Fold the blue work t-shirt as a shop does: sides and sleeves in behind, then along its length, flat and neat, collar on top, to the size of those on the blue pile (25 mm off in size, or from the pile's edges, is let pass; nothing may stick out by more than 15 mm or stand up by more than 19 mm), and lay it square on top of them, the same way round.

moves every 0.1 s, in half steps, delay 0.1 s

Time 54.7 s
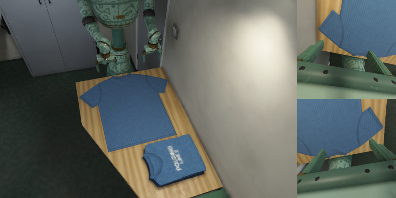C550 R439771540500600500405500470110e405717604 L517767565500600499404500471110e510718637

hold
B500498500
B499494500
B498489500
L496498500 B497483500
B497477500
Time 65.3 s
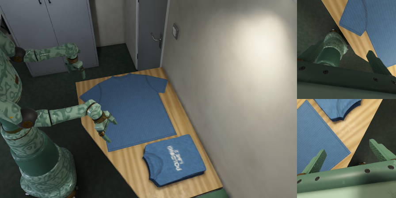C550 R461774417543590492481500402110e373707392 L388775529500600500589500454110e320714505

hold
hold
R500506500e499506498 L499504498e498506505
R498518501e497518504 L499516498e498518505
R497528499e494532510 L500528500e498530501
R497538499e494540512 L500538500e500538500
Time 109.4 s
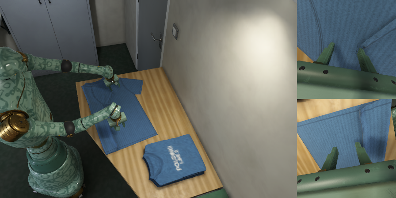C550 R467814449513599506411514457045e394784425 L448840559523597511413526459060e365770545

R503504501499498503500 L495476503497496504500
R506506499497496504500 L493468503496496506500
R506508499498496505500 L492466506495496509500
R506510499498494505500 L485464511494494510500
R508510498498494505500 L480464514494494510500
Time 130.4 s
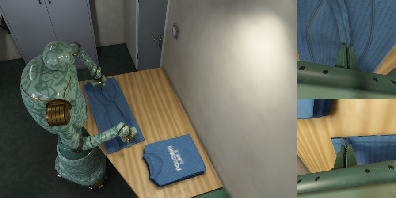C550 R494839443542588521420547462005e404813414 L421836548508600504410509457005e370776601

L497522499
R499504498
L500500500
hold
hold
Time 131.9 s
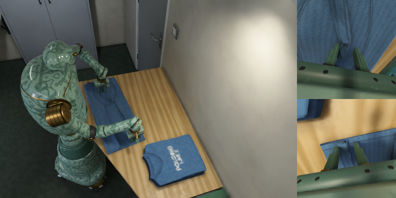C550 R492841443501600501410501457037e422806435 L420840547487599494411486457036e375777601

R498498496493500512500e523494487
R500498500e515504462 L500498500499500503500
R500498500e515506447
Re516504440 L499500498
Re519500432
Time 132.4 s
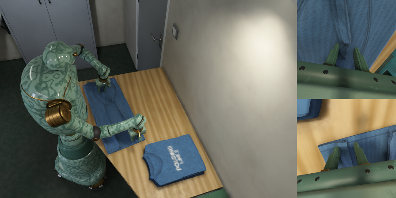C550 R492840442491599495410489457037e429804430 L420839547482598491412480458036e377777601

R500498500e522494425
Re529486422
Re533478420
R498500501e534472422
Re538464427
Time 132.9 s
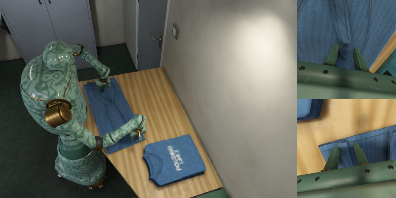C550 R492840442491599494411489457037e436802410 L420840547482598491412480458036e377777601

Re539458433
Re538452440
Re538450449
Re537446456
R499498503e538444462
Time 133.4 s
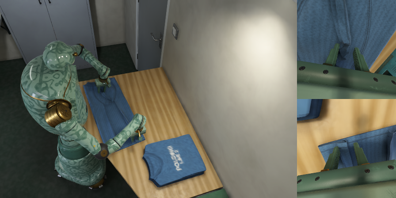C550 R492841442491599494410489457037e446790394 L420840547482598491412480458036e377777601

Re536442468
Re535442475
Re533440480
Re532440487
Re530438493
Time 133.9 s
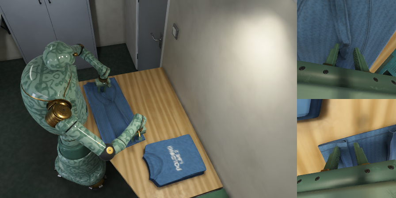C550 R492841442491599494410489457037e456775387 L420840547482598491412480458036e377777601

R499498503503500501500e528442498
R500498500503500501508e528440502 L500500500500500500508
R497498499498500505500e522456509 L498500501499500503500
R496498497494500512500e515480517 L497500499496500506500
R492498497496500511500 L494502496
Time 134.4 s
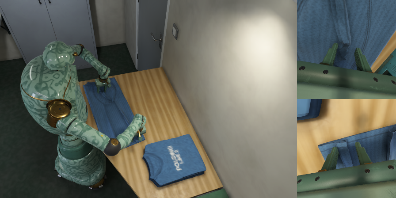C550 R492841442489599494411488457045e463760387 L420840547481598491412479458044e377777601

R492498497 L491500495
R488500494 L486498493
R484500494 L482500491
R481500493 L481500492
R482502491 L481500492
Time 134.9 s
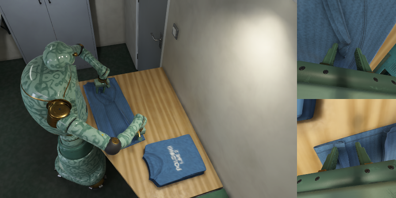C550 R489841441485599493411483457045e463759387 L417840546479597490412477458044e376777601

R482502491 L478500491
R481500492 L477498489
R480500490 L480498490
R480502490 L480500490
R481502492 L478500491e488504497
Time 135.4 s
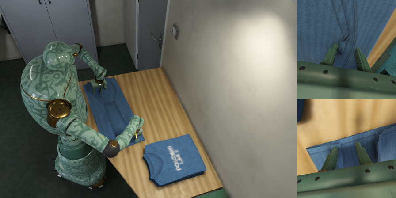C550 R484841439485599493411483457045e462759383 L412840543479597490412477458044e373776601

R482502491 L477500489
R481500489 L479500488
R481500492 L480500490
R481500492 L480500490
R482500491 L481500492
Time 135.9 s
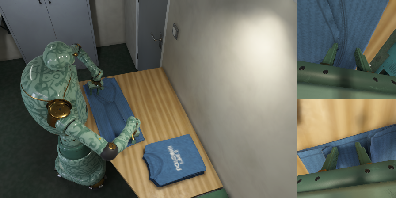C550 R479841436485599493411483457045e460759379 L406840540479597490412477458044e371777601

R483500492 L482498491
R486500493 L483500492
L489500496
R497498499
hold
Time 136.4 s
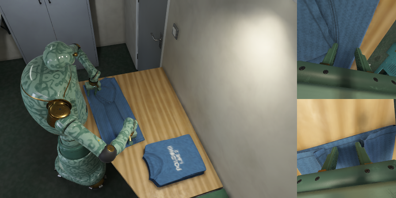C550 R475842434485599493411483457045e458759377 L402840538479597490412477458044e369777601

hold
R502486504
R506474508
R516472515
R524474522
R528482527498500501500
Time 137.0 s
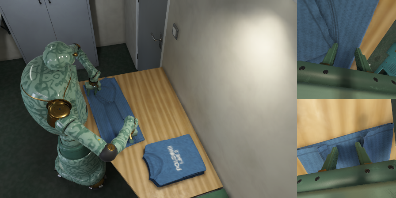C550 R477837436485599493411483457045e460757377 L402840538479597490412477458044e369777601

R531490528
R528494527
R524498522
R523504520
R522508518
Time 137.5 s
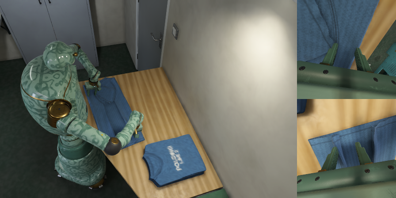C550 R485835443484598492411482457045e464756386 L402840539479597490412477458044e369777601

R515516517
R509520514
R502522508
R497520504
R493514499
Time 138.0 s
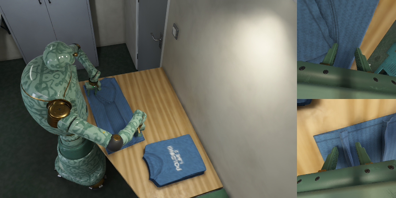C550 R488839447484598492411482457045e465759392 L402840538479597490412477458044e369777601

R489506496
R486500493
R485500492
R482500491
R481500492
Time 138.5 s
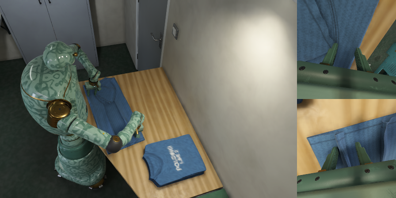C550 R486841446485598492411483457045e464760390 L402840538479597490412477458044e369777601

R481500492
R481500489
R481500489
R482502491
R483502492
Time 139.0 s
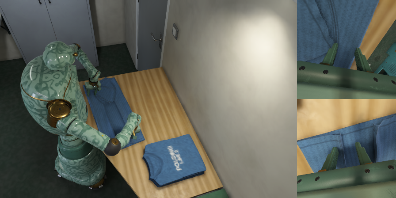C550 R480841443485598492411483457045e463760386 L402840538479597490412477458044e369777601

R483500492
R485500492
R488500493
R491500495
R492502497
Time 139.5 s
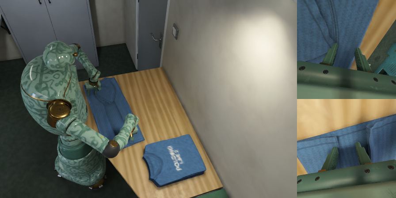C550 R477842441485598492411483457045e462760383 L402840538479597490412477458044e369777601

R492502497
R494500496
R496500497
hold
hold
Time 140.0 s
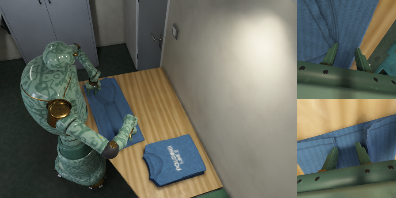C550 R475842441484598492411483457045e461760382 L402840538479597490412477458044e369777601

hold
R500488500 L499488498
R500476500500498500500 L500478500500498500500
R500474500502494499500 L508478503502494499500
R501478502502490499500 L517484503502490499500
R503480505502486499500 L524486500504486498500
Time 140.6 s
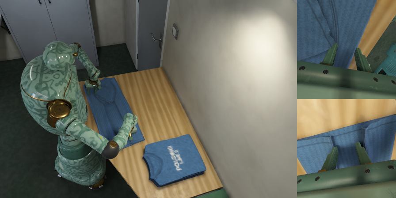C550 R475838441485599492412483456045e461758381 L402837539480597490413477456044e370775602

R503478507502484499500 L527484501504484498500
R506476508504482498500 L530482499504482498500
R507474510504480498500 L531482496504480498500
R506474513504480498500 L533482491505480496500
R508472516504478498500 L536482487505480496500
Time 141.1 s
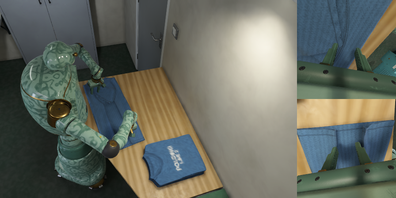C550 R476832443487599493420485442045e462755381 L410832538483598490421480442044e375776601

R511472519503478496500 L536480483505478497500
R513474523503476496500 L539478479505476497500
R515474528504476498500 L541478474505476496500
R517474532504476498500 L541480470505474496500
R516476534504474498500 L538480464505474496500e553518471
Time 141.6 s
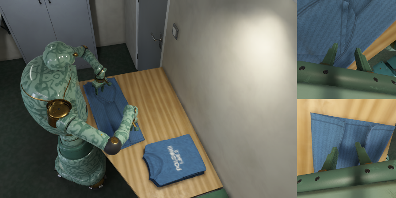C550 R480825448491599493434489425045e465752385 L421827533488599491434485426044e386779598

R518478538504474498500 L538480458505476497500
R521478541505476496500 L538480453505474497500
R523480544505476496500 L538480449505474496500
R522482547505474497500 L536482445505476496500
R523484549504476498500 L535482444505476496500
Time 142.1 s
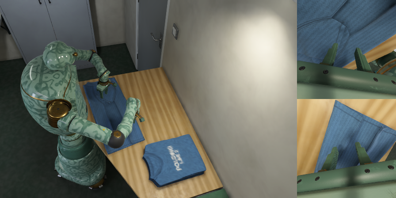C550 R485819459495600495453493412045e468751393 L431822522493600494454491412044e404782589

R523486549503478496500 L534482440505476496500e571494449
R524486551505478496500 L533482438505478496500e567494444
R524488551505478497500 L530484437504478498500
R523490549504480498500 L526486439504480498500
R522492547503482496500 L524488442503482496500
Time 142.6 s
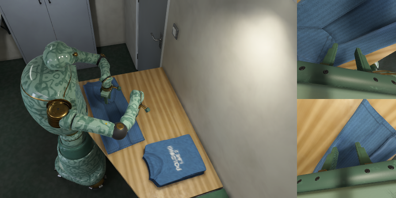C550 R492816473497600498474497404045e471751405 L440817506497600498474497403044e423780575

R520492546503484496500 L523488445503484496500e541490447
R517494541503486496500 L520488449501486497500
R516496534504488498500 L516490455501488497500
R509498520502492499500 L510494473501492497500
hold
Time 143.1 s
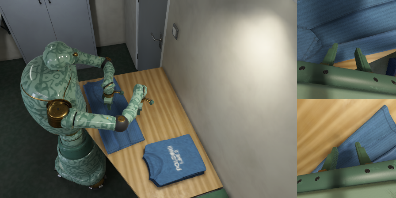C550 R497814484499600500488500401045e471751417 L446814491499600500488500401044e434775561

R498498501
hold
hold
hold
B499502503
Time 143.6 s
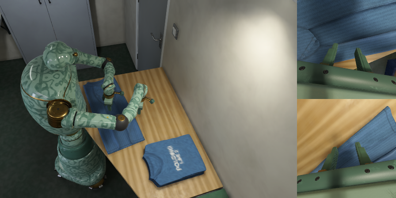C550 R498814485500600500490500401045e471751418 L446814490500600500490500401044e435775560

B497507513
B494515527
B490523541
B487529552
B485534562
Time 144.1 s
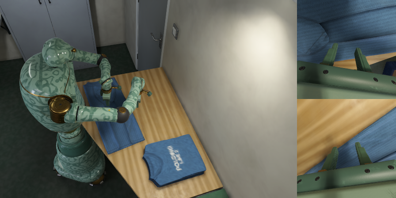C550 R491814504499600500499500400045e471751431 L440814504500600500499500400044e425775570

B483538569
B481540573
B481540573
B481539572
B483536566
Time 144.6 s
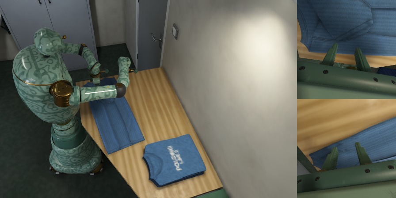C550 R464814552500600500525500403045e465751475 L414814539500600500525500403044e384775598

B486532557
B489526546
B492519534
B495511520
hold
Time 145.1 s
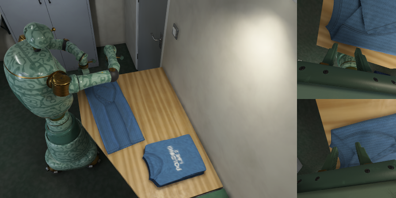C550 R439814580500600499542499409045e452751507 L392814558500600500542500409044e348775612

hold
hold
hold
hold
hold
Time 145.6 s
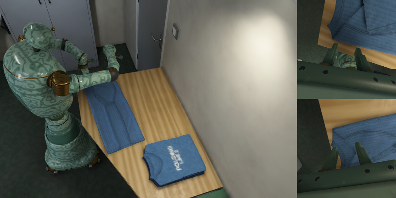C550 R439814580500600500542500409045e451751509 L392814558500600500543500410044e346775612

hold
R501514502500500500496 L496514502500500500496
R503528505 L493528503
R503540507 L491540504
R505546506502502499500 L490546502500502500500
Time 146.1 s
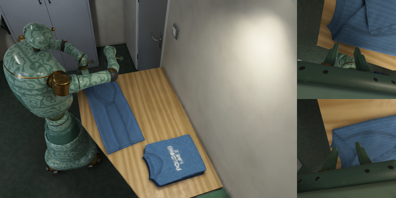C550 R439818581500600499542500409045e450753510 L391818559500600500543500410040e344778612

R505552506 L488552503e465546481
R506552508 L489554505500502500500e461548479
R507552510 L489552505
R504550509500502500500 L489548505
R505542506 L491542504
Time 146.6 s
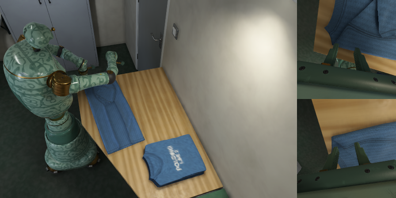C550 R441832583499600500542500409041e445761512 L389832560499600500541500409040e336789607

R504532505 L493534503499502498500
R502518504 L496518500
L497504499502500499500
L500500500
R501500497
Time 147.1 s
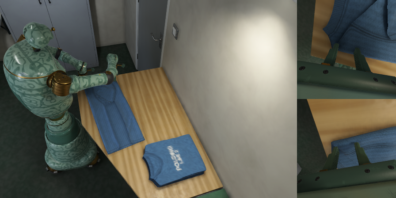C550 R442838585499600500541500409041e442765514 L388838560500600500541500409040e331793605

hold
R499504498 L499504498
R500508500 L499508498
R500512500501500497500 L499512498
R499514498 L500514500
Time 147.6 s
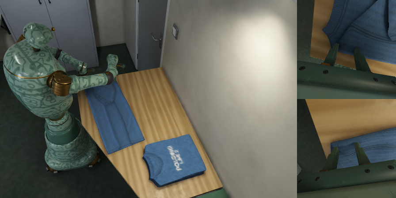C550 R442840584500600500541500409041e442765514 L388840560500600500541500409040e331793605

R500514496 L499512498
R501510497 L499510498
R500506500
R500502500 L500502500
hold
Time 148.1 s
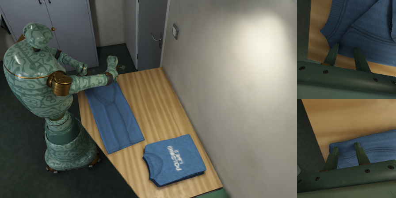C550 R442843584501600500541500409041e441767514 L388842560500600500541500409040e330794604

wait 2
R500500500 L500500500498500501500
R500502500 L500502500
R499504498 L500504500
R499506498 L499504498
R500506500 L499504498
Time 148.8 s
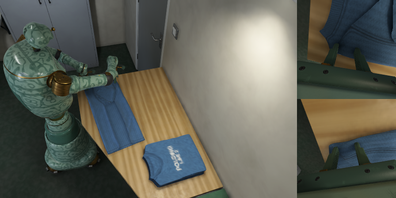C550 R442843584501600500541500409041e441767514 L388843560499600500541500409040e330795603

R498504501500500500494 L499504498500500500495
hold
R499504498 L498504501
hold
R497504499500500500495 L498504501500500500495
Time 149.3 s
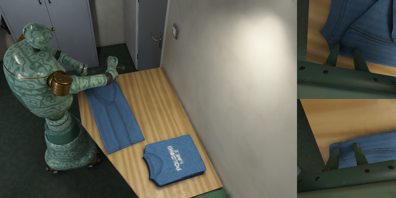C550 R442844584501600500541500409035e440768514 L388844560500600499541500409035e329795603

hold
R498504501500500500495 L500504500502500499494
hold
R500504500501500502494 L498504501500500500495
R500506500
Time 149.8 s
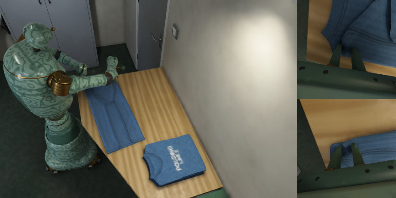C550 R442844584501600500541500409025e440768515 L388844560500600500541500409025e329795603

R499506498500500500490 L498504501500500500490
R499504498500500500490 L498504501500500500490
R500504500500500500495 L498504501501500502494
R498506501500500500495 L498504501501500502494
hold
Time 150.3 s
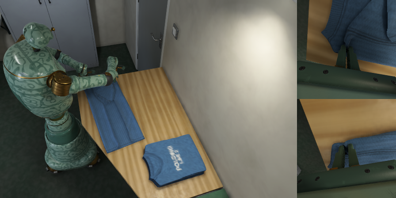C550 R442844584501600501541500409009e440768514 L388844560500600500541500409005e329795603

R499504498
hold
L500504500500500500490
hold
R499506498 L498504501
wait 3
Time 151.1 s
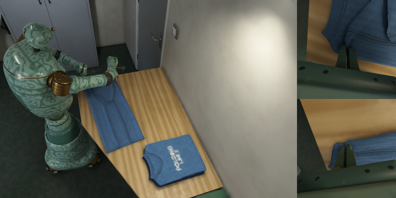C550 R442844584501600501541500409003e440768514 L388844560500600500541499409005e329795603

hold
hold
R499504498
hold
hold
R499506498
hold
hold
hold
hold
hold
R499504498
hold
R499506498
hold
hold
hold
hold
hold
hold
hold
R499504498
hold
R499506498
hold
hold
hold
L498506501
hold
L498504501
hold
hold
hold
R499504498
hold
R499506498
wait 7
R499502498498500501500 L498502501
R499500498 L498500501
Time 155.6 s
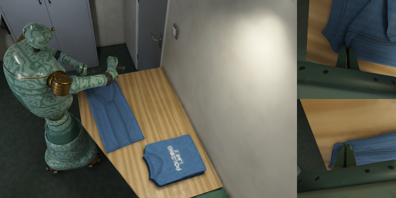C550 R442844584501600501541500409003e440768514 L388844560500600500541499409005e329795603

R497496499499502503500 L498498501
R499492498 L500494500
R499486498500500500500 L500488500
R499482498 L501482497
R501478497 L501476497
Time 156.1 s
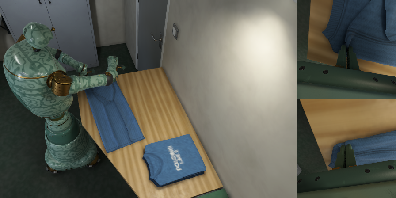C550 R442842584500600500540500408003e441767514 L388842560500600500541500409004e330794604

R503472496 L500474496501502502500
R504470494 L501470493
R503468492 L504468489
R504468489 L506468488
R504472489 L504474489
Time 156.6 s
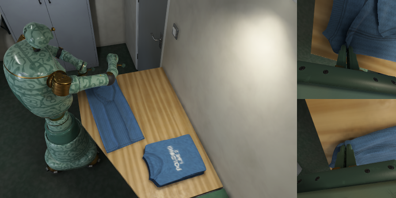C550 R443835582500600500540500409003e445764512 L388835559500600500540500408004e334790606

L502484495
hold
R498498501
hold
hold
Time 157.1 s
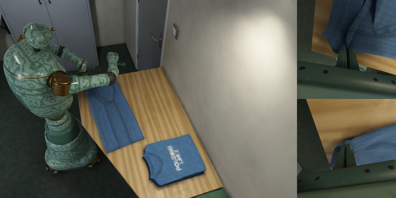C550 R443832581500600500540500409003e447762510 L389831558499600500540500408004e337788607

hold
hold
L497500499
hold
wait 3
R502482495 L503484492499498498500
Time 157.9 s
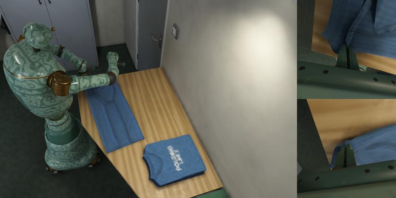C550 R443831581500600500540500409003e447762510 L389831558499600500540500408004e337788607

R506466488 L507470486e520488500
R508460483 L508466483e526484499
R507466481 L508466481
R508468481 L508468481
R508472479 L509472478
